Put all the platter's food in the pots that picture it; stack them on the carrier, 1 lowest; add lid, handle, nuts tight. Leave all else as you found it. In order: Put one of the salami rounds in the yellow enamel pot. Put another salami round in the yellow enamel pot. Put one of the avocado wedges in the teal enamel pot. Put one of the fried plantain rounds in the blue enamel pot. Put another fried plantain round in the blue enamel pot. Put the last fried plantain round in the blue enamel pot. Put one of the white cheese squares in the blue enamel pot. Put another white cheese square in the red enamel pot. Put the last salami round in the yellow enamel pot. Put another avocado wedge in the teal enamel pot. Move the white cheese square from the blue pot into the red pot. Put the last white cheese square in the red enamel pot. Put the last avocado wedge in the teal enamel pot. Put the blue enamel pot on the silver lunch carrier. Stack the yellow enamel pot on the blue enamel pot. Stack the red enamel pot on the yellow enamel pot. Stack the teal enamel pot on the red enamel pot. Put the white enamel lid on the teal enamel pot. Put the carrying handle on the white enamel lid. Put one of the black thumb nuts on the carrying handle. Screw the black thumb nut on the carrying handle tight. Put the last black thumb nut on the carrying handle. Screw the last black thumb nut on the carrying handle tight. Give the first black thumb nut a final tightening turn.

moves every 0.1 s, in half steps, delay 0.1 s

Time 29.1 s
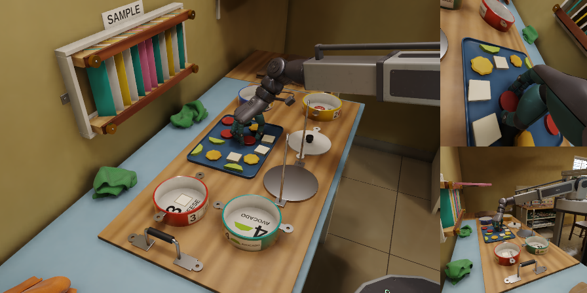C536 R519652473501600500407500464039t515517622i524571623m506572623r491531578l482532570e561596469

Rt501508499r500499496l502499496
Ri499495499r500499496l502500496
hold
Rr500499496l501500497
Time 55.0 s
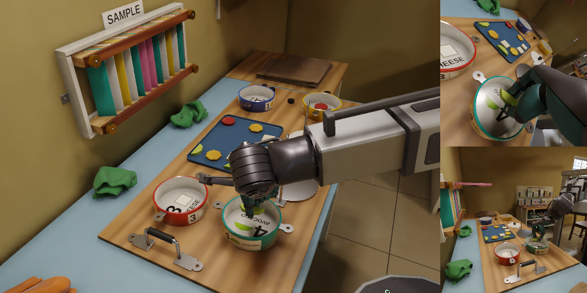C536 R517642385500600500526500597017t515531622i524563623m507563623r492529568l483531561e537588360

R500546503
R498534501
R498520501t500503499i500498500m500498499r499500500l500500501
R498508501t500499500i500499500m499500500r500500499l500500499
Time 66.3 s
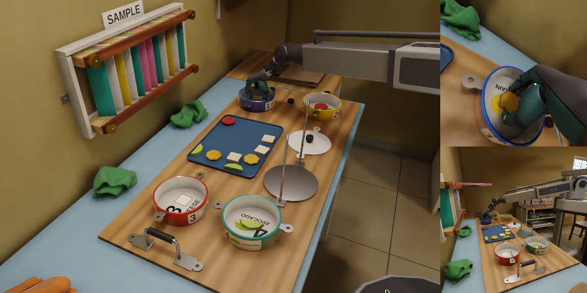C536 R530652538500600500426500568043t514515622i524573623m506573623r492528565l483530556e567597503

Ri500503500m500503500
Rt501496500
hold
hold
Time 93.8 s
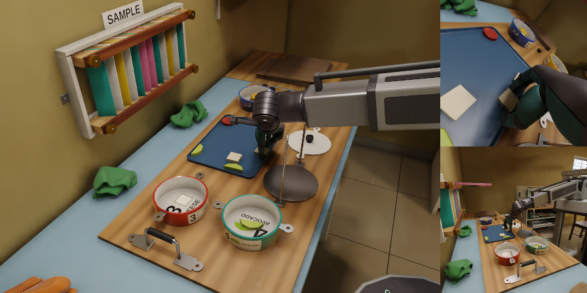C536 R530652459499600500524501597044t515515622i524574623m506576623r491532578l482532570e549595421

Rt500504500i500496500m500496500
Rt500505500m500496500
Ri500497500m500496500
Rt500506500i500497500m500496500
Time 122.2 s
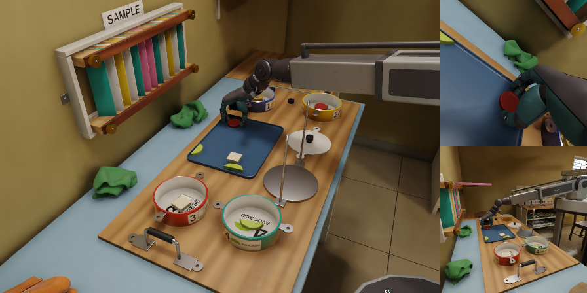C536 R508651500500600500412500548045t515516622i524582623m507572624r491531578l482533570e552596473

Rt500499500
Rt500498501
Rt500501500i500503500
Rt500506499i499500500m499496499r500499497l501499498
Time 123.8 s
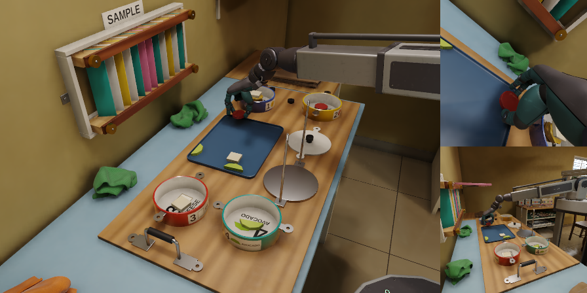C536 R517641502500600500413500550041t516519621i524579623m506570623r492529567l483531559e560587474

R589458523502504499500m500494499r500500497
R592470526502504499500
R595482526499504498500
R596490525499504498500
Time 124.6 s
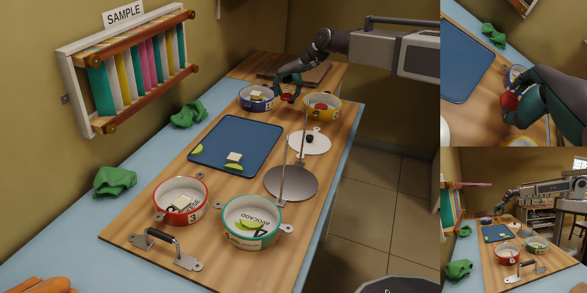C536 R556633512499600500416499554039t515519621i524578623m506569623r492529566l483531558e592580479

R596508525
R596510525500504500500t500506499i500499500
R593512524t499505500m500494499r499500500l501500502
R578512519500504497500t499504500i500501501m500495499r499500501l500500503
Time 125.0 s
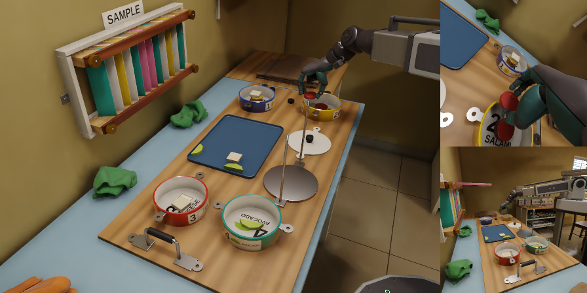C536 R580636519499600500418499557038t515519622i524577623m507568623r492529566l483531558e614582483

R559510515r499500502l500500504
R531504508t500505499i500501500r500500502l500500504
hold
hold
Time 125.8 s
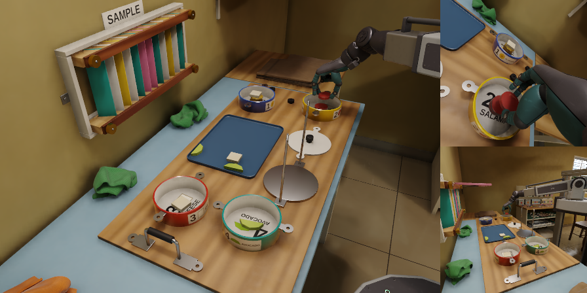C536 R588638521500600500418500558039t514519622i524578623m507568623r492529570l482531562e621584484

R494532500
R497526500
R499522498
R499518498t501503500m500496499r499500500
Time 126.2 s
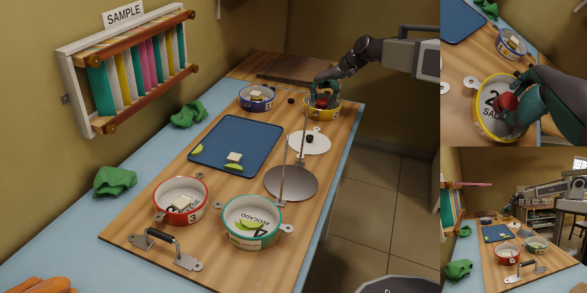C536 R588645521500600500418500558039t514519622i524578623m507568623r492529570l482531562e620589485

R499510498t500501500m500499500r499500500
Rt499500500m500501500r500500499l500500499
Rt499500500i500501500r501500499l500500499
Rt500499500i500502500m500501500l501500500
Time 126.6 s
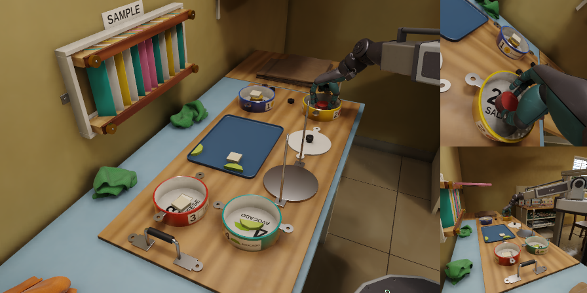C536 R588646521500600500418500558041t514518622i524578623m507570624r492529570l482531561e620590485

Rt500499500i500502500l500500501
Rt500497500i500504500m500503500
Rt500496499m500504499
Rt500497500i500502500
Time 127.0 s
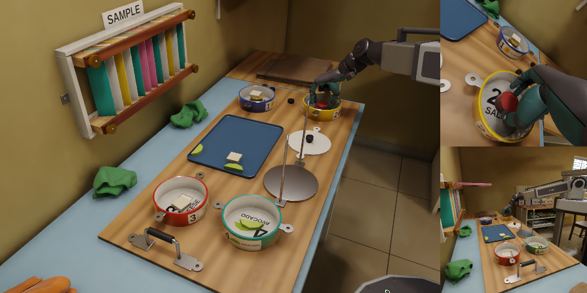C536 R588646521500600500418500558047t514515622i524582623m507573624r492529569l482531562e620590485

Rt500499500i500499500m500504500r499501503l500500504
Rt500501500i500498500m500506500r499501504
Ri500497500r499502504l500501505
Rt501501500m499503500r500501503l501501504
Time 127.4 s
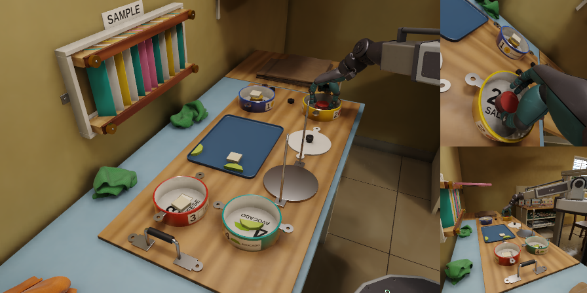C536 R588646521500600500418500558050t514515622i524581623m507578623r492530573l482531565e620590485

Rr500501503l501501504
Rl500501503
R497496500t500501500i500498500m500497500r500500502
R492474497t500505500i500495500m500494500
R479452489t500508500i500492500
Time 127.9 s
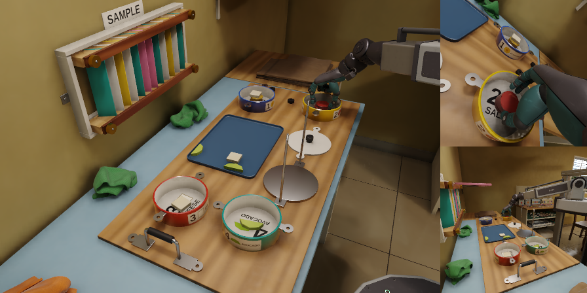C536 R588645521500600500418500558048t515516622i524579623m506578623r492532578l482532570e620588484

R451458471t500510500i500495500m500494500l501500501
R421476455t500507500i500495500m500494500
R407486449500498500500t500499499m500496499
R406490447t500503498i500493499m500494498r500499496l501499497
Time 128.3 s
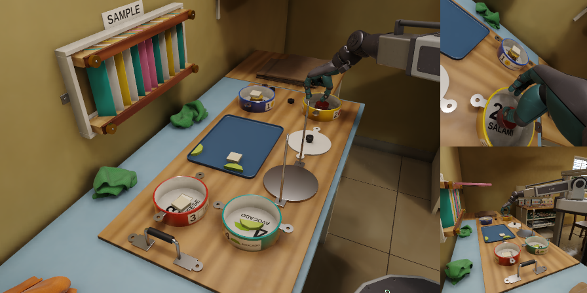C536 R578638515500600500418500558032t515525622i524572623m506571623r492531578l482532570e612583480

R408492447t500501500i500499500m500499500r499500500l500500501
R408492447t500503500i500499500m500499500r500500499l500501500
R406494447t501505500i500499500m500498500r500499496l501500498
R406498447501498502500t500500501i500501500m500501500r500500501l500500501
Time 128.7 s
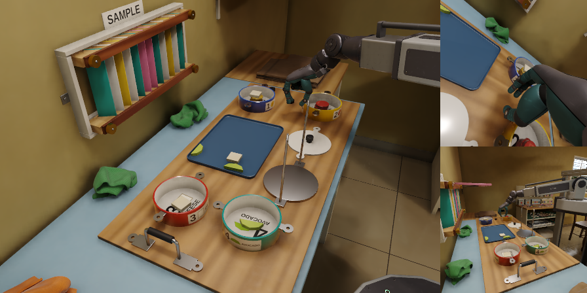C536 R558636504501600500418501557027t515526621i524568623m506568622r491531578l482532570e596582470

R406500447r500500501
R406500447498498501500l500501502
R407500449l501501501
R408500447500498500500
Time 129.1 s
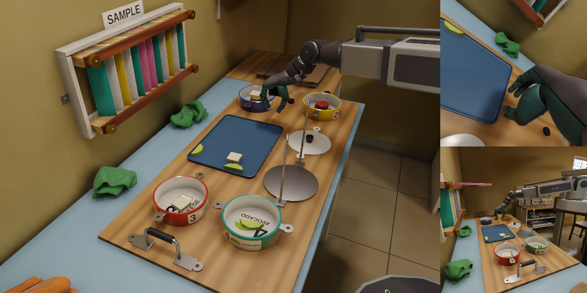C536 R538636492500600500417500556027t515527622i524569623m506569622r492531578l481532570e579582462

R407502446
R406504447
R407506449
R407508449498498501500
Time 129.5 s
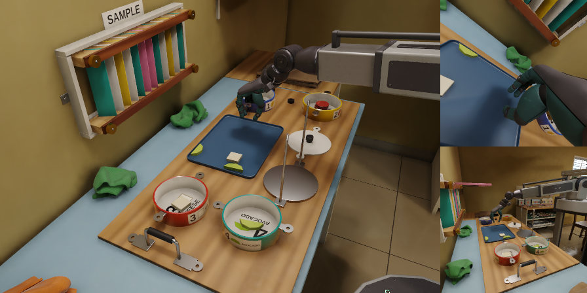C536 R516636480501600500417501556027t515526622i524569623m506569623r492531578l482532570e557582451

R408512447
R408516447
R408518447501498502500
R411518450
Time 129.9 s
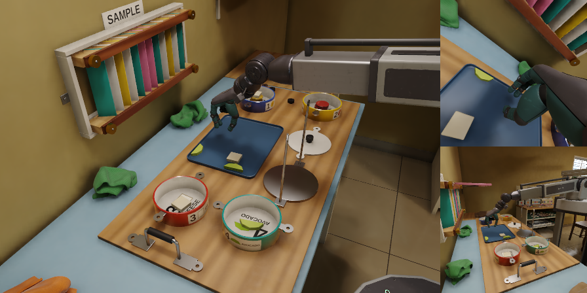C536 R498638470501600500416501555027t515526622i524569623m506569623r492531578l482532570e544584445

R426516458
R443514468
R469508482
hold
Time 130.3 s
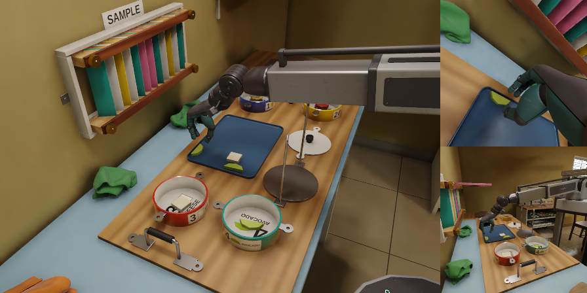C536 R481642460500600500416500554027t515526622i524569623m506569623r492531578l482532570e528588437

R500500500
hold
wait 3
R500500503
hold
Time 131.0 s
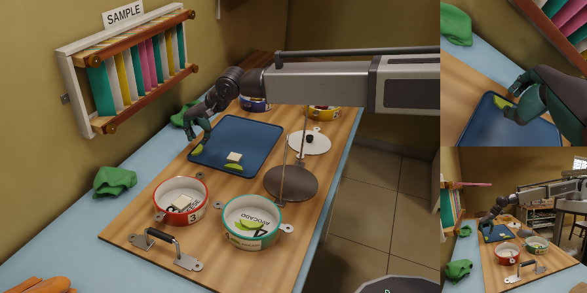C536 R481642460500600500416500554027t515526622i524569623m506569623r492531578l482532570e528588437

hold
hold
R500516500500498500500
R501528502
R501528502
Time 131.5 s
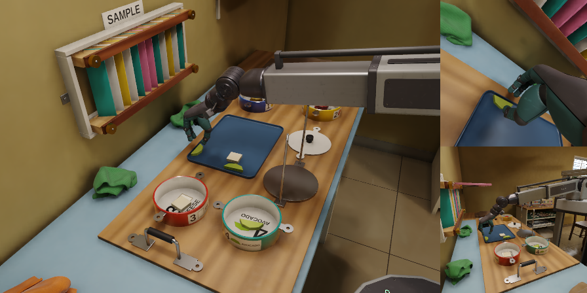C536 R481644460500600500416500554027t515526622i524569623m506569623r492531578l482532570e529591438

R498520501
R497516500
R500514500
R500510500
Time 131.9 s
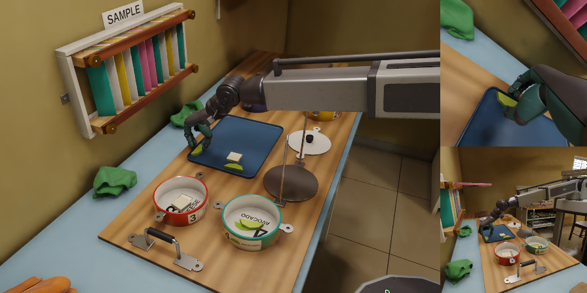C536 R481649460500600500416500554027t515526622i524569623m506569623r492531578l482532570e529594438

R502504499
R506500495
R513500491
R515500490
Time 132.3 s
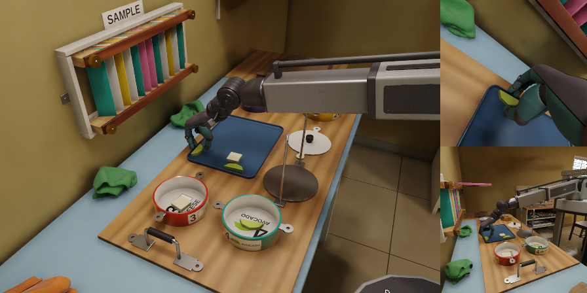C536 R482650460500600500416500554027t515526622i524569623m506569623r492531578l482532570e530594437

R515500490
R518500490
R516500491
R509500495
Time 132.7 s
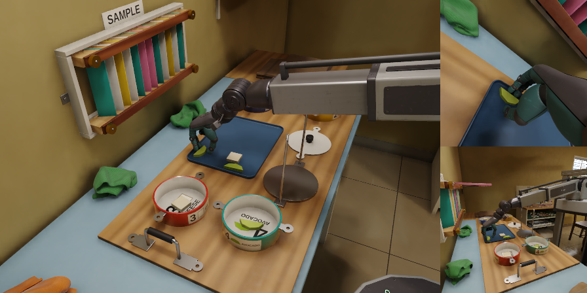C536 R486650457500600500416500554027t515526622i524569623m506569623r492531578l482532570e534594435

R502498499
R499486498
R497474500
R496468501
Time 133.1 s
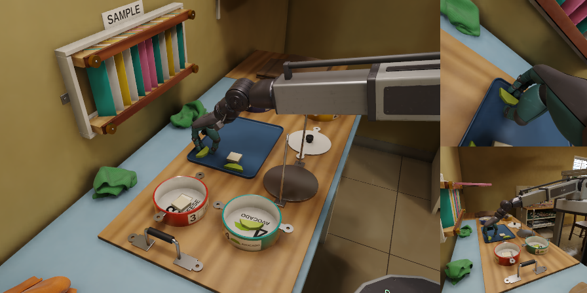C536 R487647457500600500416500554027t515526622i524569623m506569623r492531578l482532570e534592434

R495470504
R495480504
hold
hold
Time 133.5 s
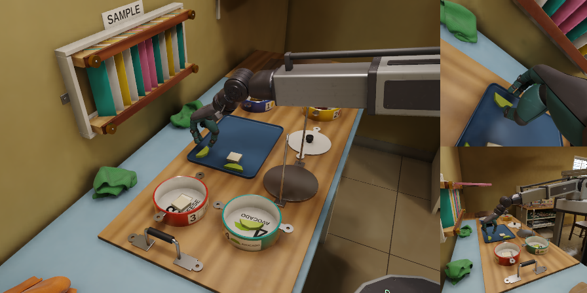C536 R486642457500600500416500554027t515526622i524569623m506569623r492531578l482532570e534588435

hold
R497520500t500497499i500503500m500503500
R496538501
R494538502t500497500
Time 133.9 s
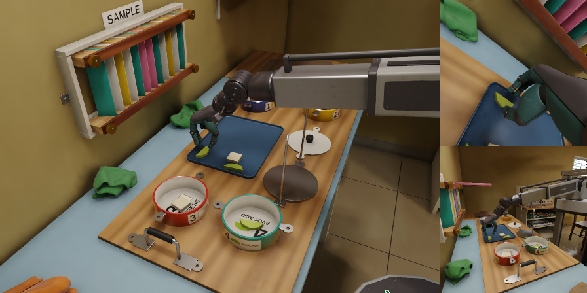C536 R486646457500600500416500554032t515524622i524571623m506571623r492531578l482532570e533591435

R496528501
R498522501
R498518501
R500510500
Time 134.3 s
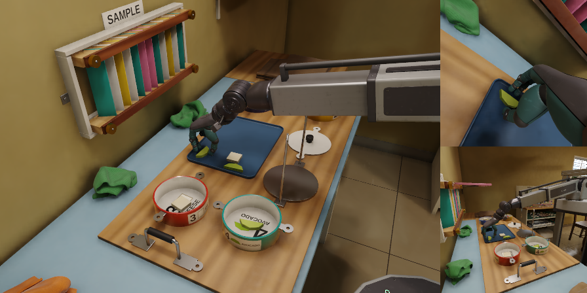C536 R485652458500600500416500554034t515523622i524572623m506572623r492531578l482532570e533596435

hold
hold
Rt500504500i500498500m500497500
Rt500505500i500496500m500496500
Rt500505500m500496500
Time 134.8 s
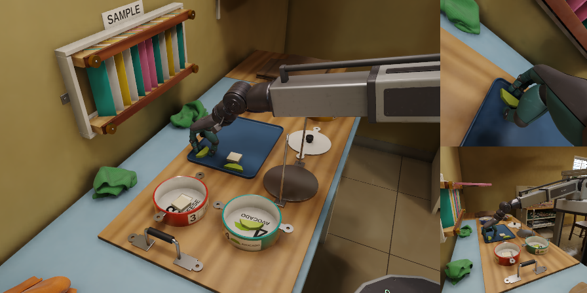C536 R485652458500600500416500554031t515524622i524571623m506570623r492531578l482532570e533596435

Rt500505500i500496500m500496500
Rt500504500i500496500m500496500
Rt500504500i500496500m500496500
Rt500505500i500496500m500496500
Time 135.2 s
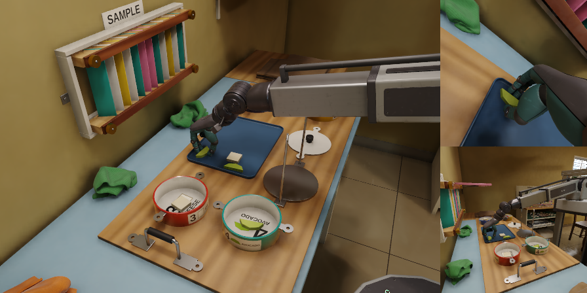C536 R485652457500600500416500554022t515529622i524567623m506566623r492531578l482532570e533596435

Rt500502500i500496500m500496500
Ri500499500m501500500
Rt501506498i499498500m500498499r500500498l500500499
Rt501509497i499497499m500497498r500499496l501499496
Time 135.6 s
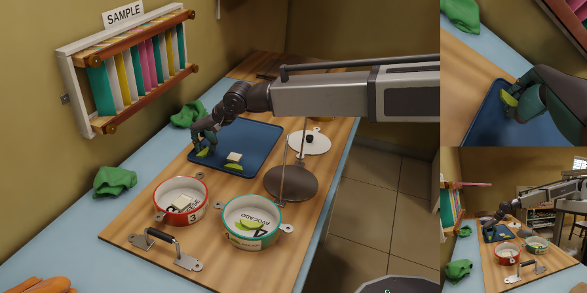C536 R485652457500600500416500554019t515529623i524564623m507563623r492531578l482532570e533596435

Rr500499496
Rt501509498i500496499m500496499r500499496l502499496
Ri500495499r500499496l502500496
Rt500508498r500499496l501500496
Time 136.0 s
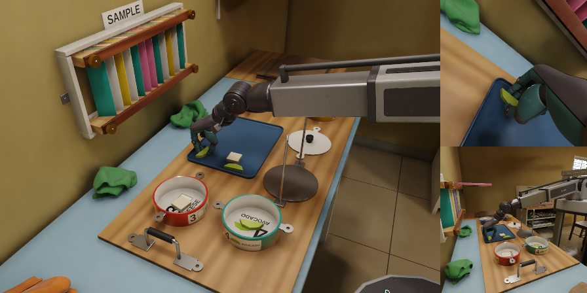C536 R485652458500600500416500554017t515531622i524564623m507563623r492530574l483531565e533596435

Rr500499496l501499496
Rr500499496l500500497
R499488498r500499496
R501462492500502500500
